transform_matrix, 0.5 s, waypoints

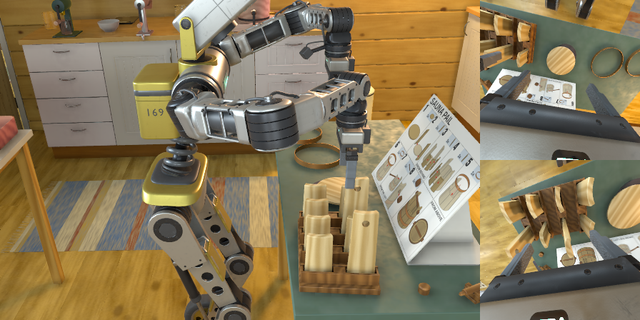R 411 -229 1024, 0 -5 -100, 3 100 -5, 110. L 404 3 1120, 0 0 -100, 0 100 0, 110. Base. Camera 230 -1203 1581, -7 88 -47, 100 5 -4
right matrix: -0.999 0.033 0.000 0.411 0.033 0.998 -0.052 -0.229 -0.002 -0.052 -0.999 1.024; gripper: 0.110
left matrix: -1.000 0.000 0.000 0.404 0.000 1.000 0.000 0.003 0.000 0.000 -1.000 1.120; gripper: 0.110
base: 0.000 0.000 0.000

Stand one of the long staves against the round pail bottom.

right matrix: -0.999 0.042 -0.006 0.417 0.042 0.997 -0.062 -0.226 0.004 -0.063 -0.998 1.030; gripper: 0.070
left matrix: -0.994 -0.114 0.000 0.404 -0.114 0.994 0.000 0.004 0.000 0.000 -1.000 1.118
